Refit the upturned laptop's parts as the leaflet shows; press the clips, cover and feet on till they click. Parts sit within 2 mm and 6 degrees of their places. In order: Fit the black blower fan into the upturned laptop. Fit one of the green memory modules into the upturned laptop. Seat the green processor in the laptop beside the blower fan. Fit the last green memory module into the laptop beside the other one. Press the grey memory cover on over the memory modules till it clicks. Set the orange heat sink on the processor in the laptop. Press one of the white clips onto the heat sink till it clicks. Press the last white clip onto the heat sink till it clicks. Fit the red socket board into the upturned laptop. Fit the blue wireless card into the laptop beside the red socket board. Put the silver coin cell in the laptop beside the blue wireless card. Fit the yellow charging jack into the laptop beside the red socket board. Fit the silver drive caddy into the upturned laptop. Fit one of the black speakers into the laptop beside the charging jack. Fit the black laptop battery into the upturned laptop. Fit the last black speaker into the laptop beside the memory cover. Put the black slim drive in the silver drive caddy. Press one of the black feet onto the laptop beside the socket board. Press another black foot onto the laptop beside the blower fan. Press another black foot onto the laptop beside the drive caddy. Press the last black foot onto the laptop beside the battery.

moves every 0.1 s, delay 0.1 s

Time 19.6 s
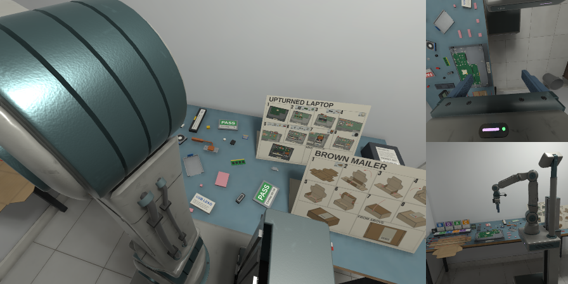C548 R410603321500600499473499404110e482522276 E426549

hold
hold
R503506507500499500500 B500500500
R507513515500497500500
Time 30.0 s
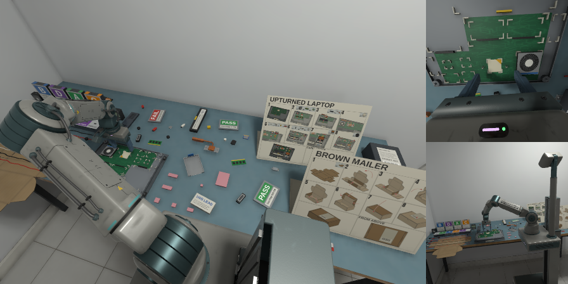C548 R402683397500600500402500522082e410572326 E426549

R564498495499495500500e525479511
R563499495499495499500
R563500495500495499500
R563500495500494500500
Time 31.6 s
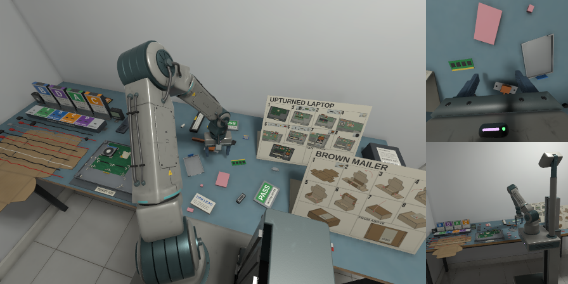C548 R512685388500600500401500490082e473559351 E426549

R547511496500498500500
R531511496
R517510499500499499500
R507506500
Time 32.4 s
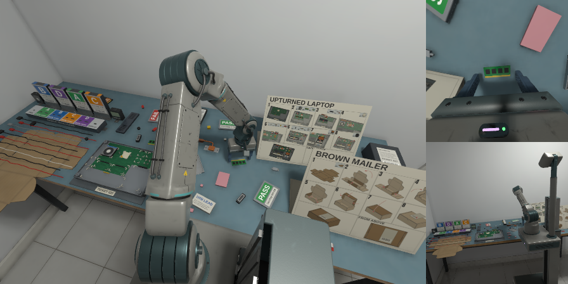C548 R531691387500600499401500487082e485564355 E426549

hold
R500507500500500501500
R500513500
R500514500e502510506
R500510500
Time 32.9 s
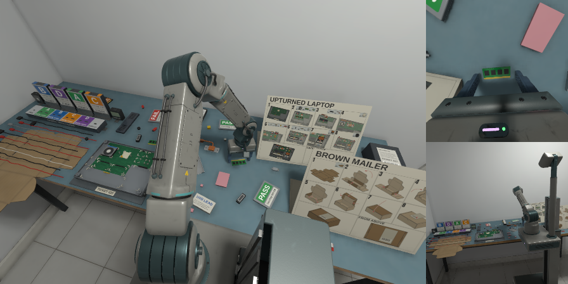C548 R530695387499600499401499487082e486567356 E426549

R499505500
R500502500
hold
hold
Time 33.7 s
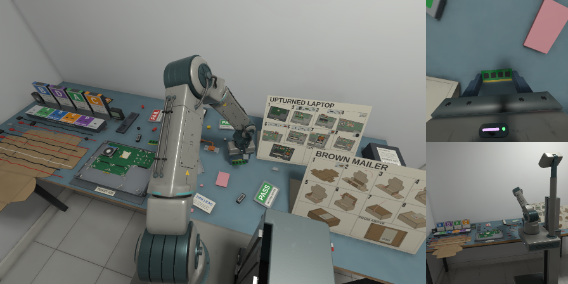C548 R530696387499600499401499487067e486568357 E426549

hold
R500500500500500500494
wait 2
R500491500
R498483499
R490481498500501500500
R479483498
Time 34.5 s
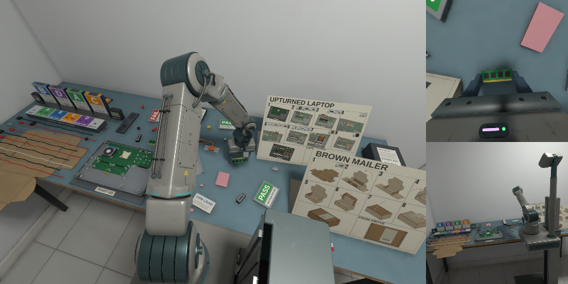C548 R529691386499600500401499487067e484564355 E426549

R462486497500502500500
R448489495500503500500
R440491494500504500500
R438493495500505500500e457488485
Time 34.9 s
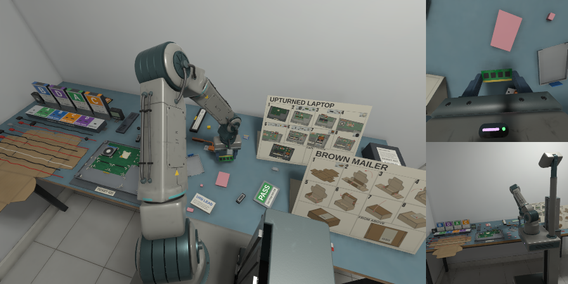C548 R508686384499600500400499491067e470556349 E426549

R439495495500505500500e457492485
R438497494500506500500
R439498494500506500500
R439498494500506501500
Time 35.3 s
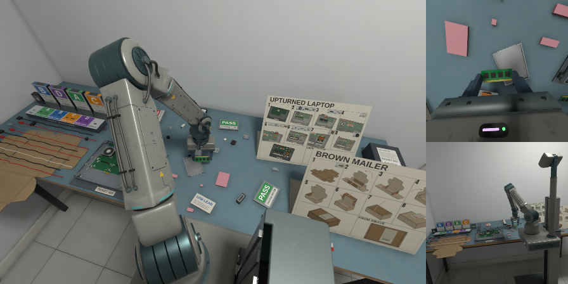C548 R482684382500600500400500500067e451553341 E426549

R438498494500506501500
R438499494500506500500
R438500495499507500500
R438501495499507500500e461507477
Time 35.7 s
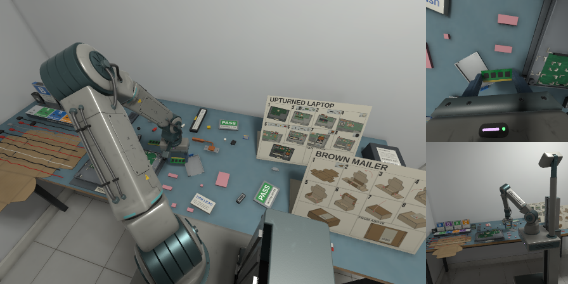C548 R455684379500600500401500510067e435553332 E426549

R439501494500506500500e462508476
R439501494501506500500e465509475
R439501494500506501500e468511476
R439502495500506501500
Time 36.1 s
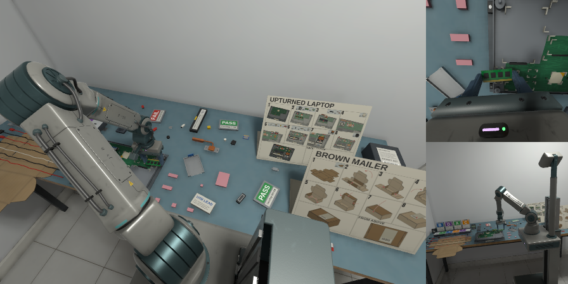C548 R428684377500600500402500519067e419558321 E426549

R438503494500505500500
R439503494500504500500
R445504495500504501500
R455505496500503501500
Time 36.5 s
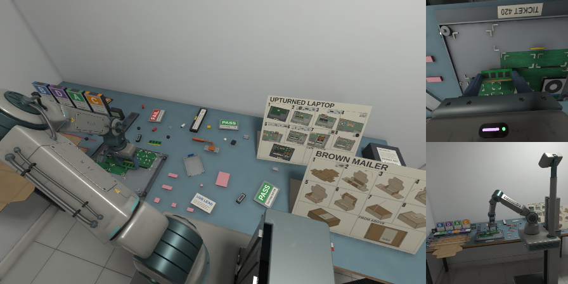C548 R403685374500600499403501526067e408564312 E426549

R469506497
R482506498500501500500
R492503499
hold
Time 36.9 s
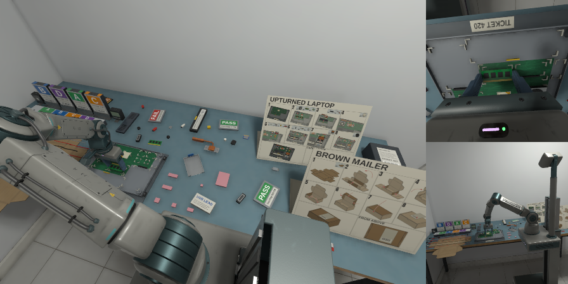C548 R393688373500600499404501528067e404569310 E426549

hold
hold
hold
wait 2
R500505500
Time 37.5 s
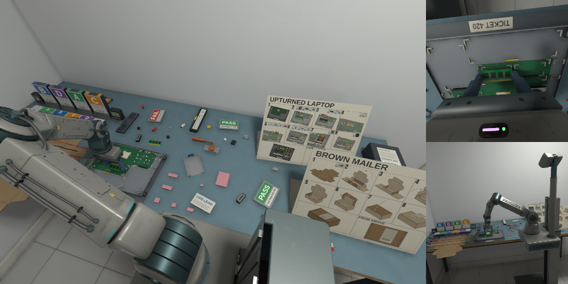C548 R393688373500600499404500528067e404569310 E426549

R501509500
R501510500
R500507500
R499504500
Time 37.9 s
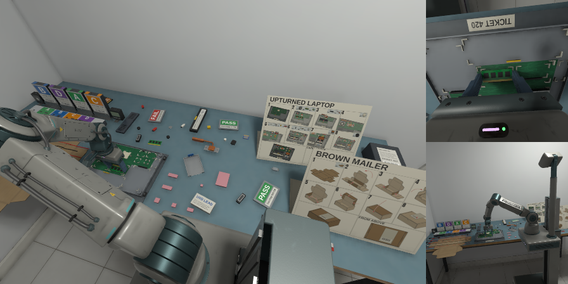C548 R393691374500600499404500528067e403571312 E426549

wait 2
R500499500
R500497500
hold
R499499500501499501500
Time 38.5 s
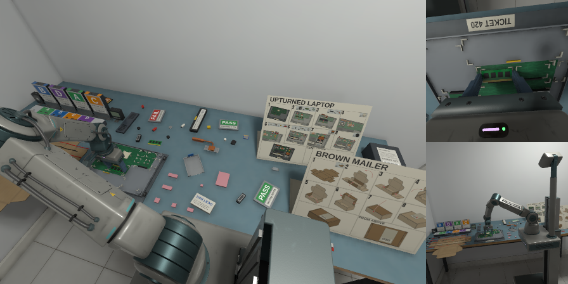C548 R393690373500600499404500528067e403570312 E426549

R499501500
R500502500500500500500
R500503500
R500503500
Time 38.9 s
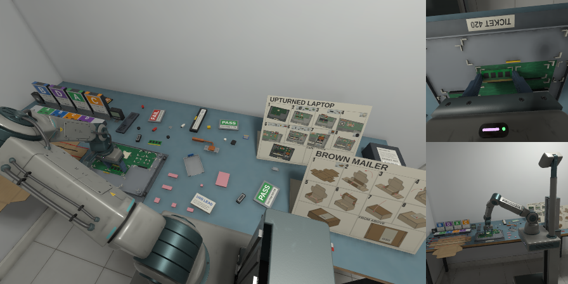C548 R393691373500600500404500527067e403570312 E426549

hold
hold
hold
R500500500500500500500
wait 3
R500500500500500500510
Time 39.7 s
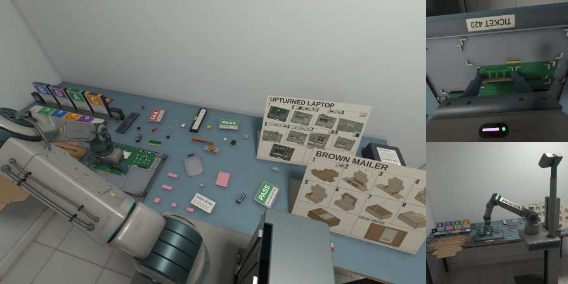C548 R393691373500600500404500527072e403570312 E426549

R500500500500500500504
hold
hold
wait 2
R500494500
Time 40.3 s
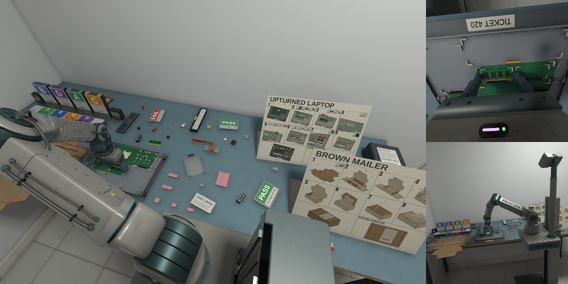C548 R393691373500600499404500527071e403570312 E426549

R502488500
R512486499500502500500
R525490497500504500500
R542492495500506500500
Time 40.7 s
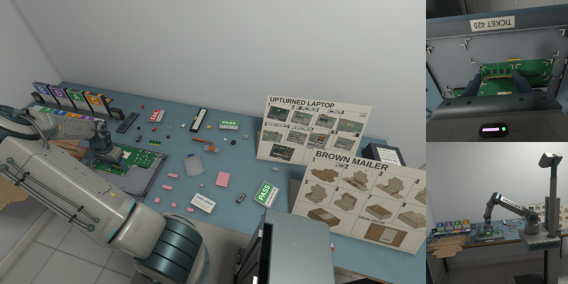C548 R397687373500600500404500529071e406565311 E426549

R555493493500508500500
R561494492500511500500
R562496490500512500478e523481510
R562498488500513500500e523484511
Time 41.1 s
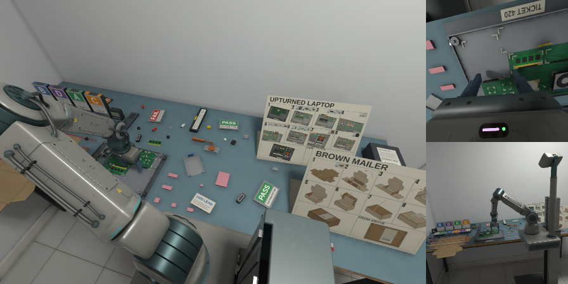C548 R420684370500600500409500542071e416556315 E426549

R562498487500515500500
R562498486500516500500
R562498485500516500500
R561499483499517499500
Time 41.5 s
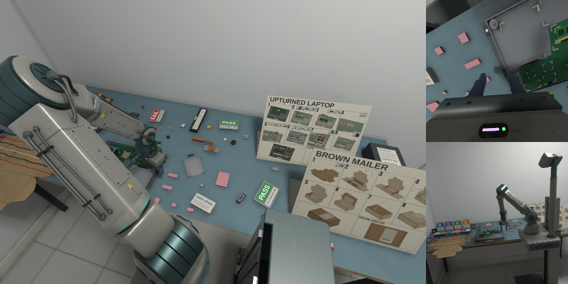C548 R447683364499600500421499561049e430549322 E426549

R561499482499517499500
R560499481500517500500e532494518
R560500480500518500500e533496518
R560500479500518499500e536498519
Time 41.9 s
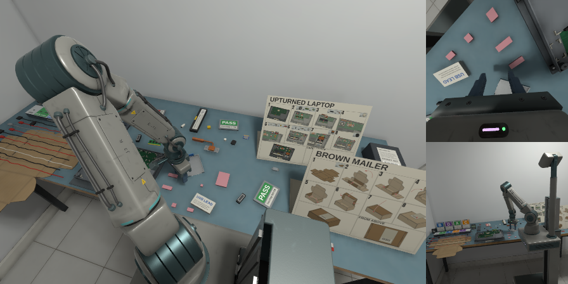C548 R473682356499600500440499580049e444546329 E426549

R560500478500518499500e538499518
R559501476500518500500e539502519
R559502475499518500500e540505519
R558502474499517500500e541507518
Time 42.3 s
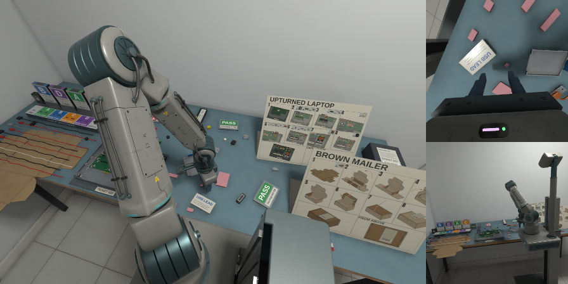C548 R499683346499600500464499593049e462546338 E426549

R557502472500516500500e542508517
R557502471500516499500e544510515
R556503471499515499500e546512514
R555504470499514500500e548515512
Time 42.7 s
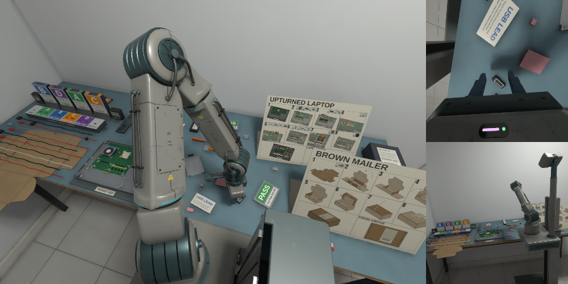C548 R524683334500600500488500599049e481551344 E426549

R555504469500513500500e549517509
R555505467500512499500
R553506467500511499500
R547508469500509500500
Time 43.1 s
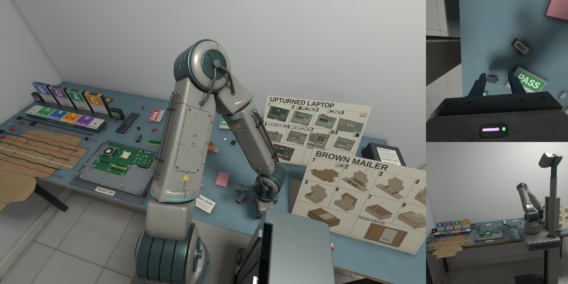C548 R548686321500600500507500600049e503559347 E426549

R540509473500507500500
R528509481500505500500
R516508489
R507505496500501499500
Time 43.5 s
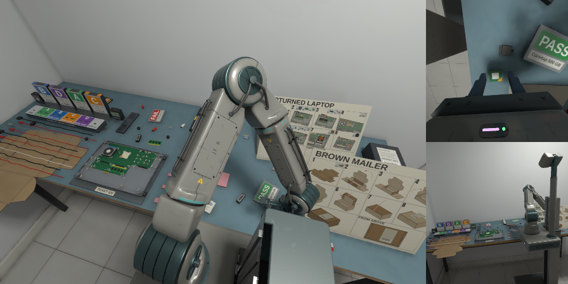C548 R563690311499600500516500599049e518565345 E426549

hold
hold
hold
hold
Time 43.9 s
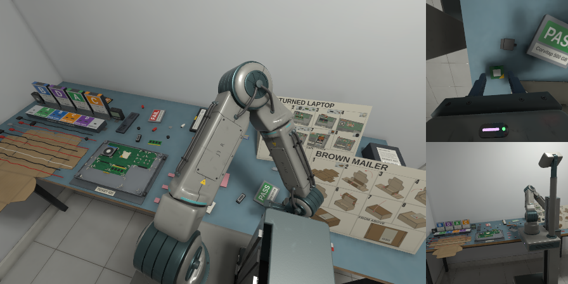C548 R564691310500600500517500599049e518566345 E426549

R500506500499500500500
R501512500
R501513500
R501510499
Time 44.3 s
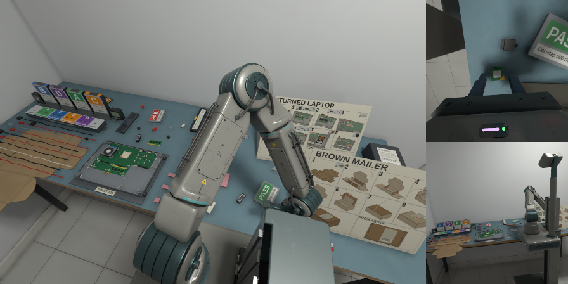C548 R564694310500600499517501599049e520569346 E426549

R500505499
hold
hold
R500500500500499500481
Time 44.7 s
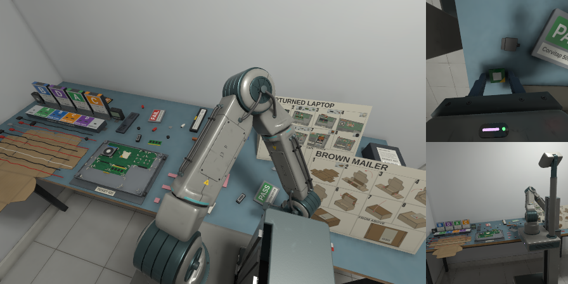C548 R564696310500600500517501599049e521570347 E426549

hold
R500500500500500500500
hold
R500500500500500500494
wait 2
R500494500
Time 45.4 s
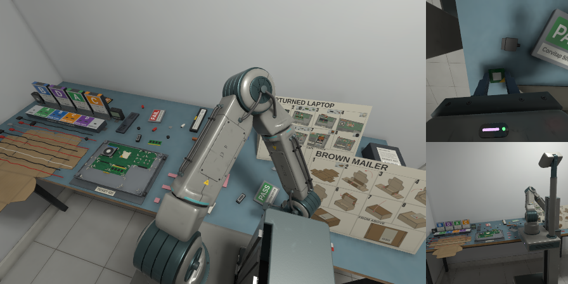C548 R565696310500600500516500599034e521570347 E426549

R500488500
R499481500
R499477500
R500479500
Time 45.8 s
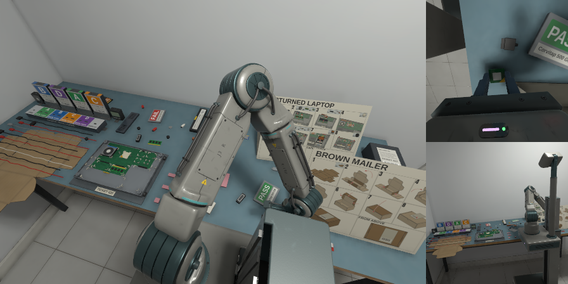C548 R564690310500600500516500599034e517564345 E426549

R500486499e491494500
R500494500
hold
hold
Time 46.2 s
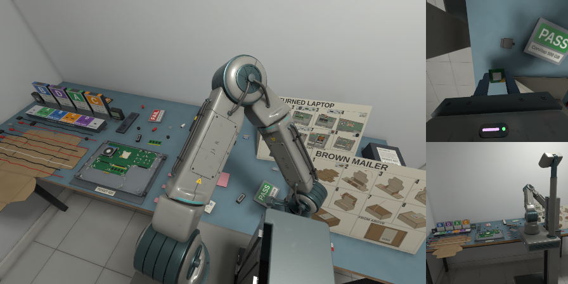C548 R564685310500600500516500599034e514562345 E426549

hold
B503500500
B511500500
B522500500
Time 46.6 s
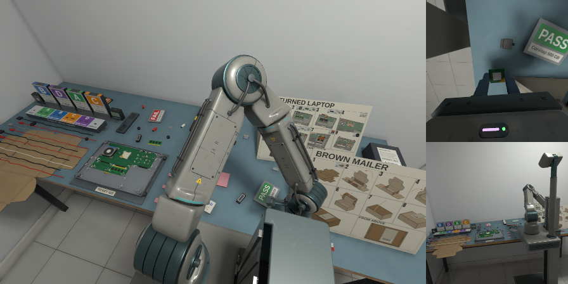C548 R564685310499600500516500599034e514562345 E426549

B534500500
B545500500
B554500500
B560500500
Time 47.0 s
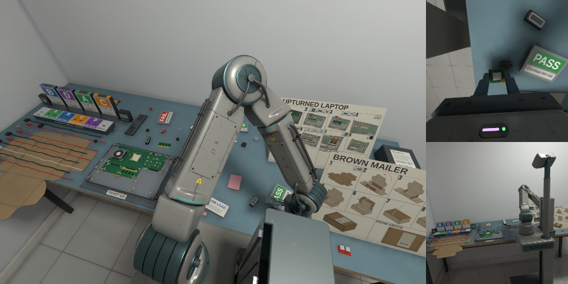C548 R564685310499600500516500599034e514563345 E426549

B563500499
B565500499
B564500499
B561500500
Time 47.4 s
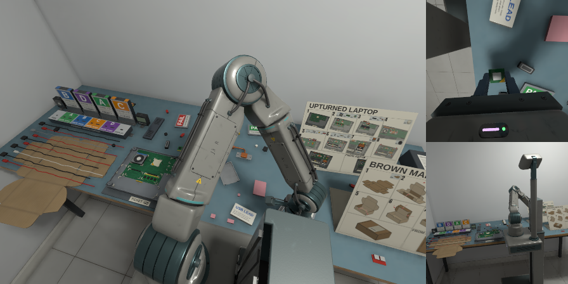C548 R565685310500600500516500599034e515562345 E426549

B556500500
B549500500
B540500500
B530500500
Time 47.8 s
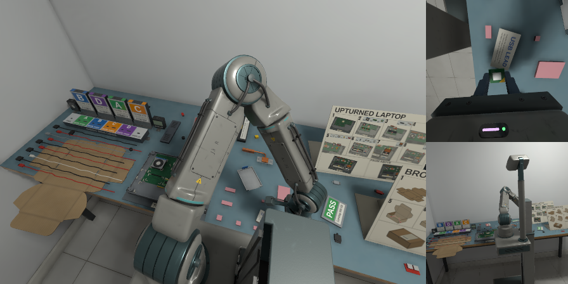C548 R565685310500600500516500599034e515563345 E426549

B519500500
hold
hold
R500500500 B500500500
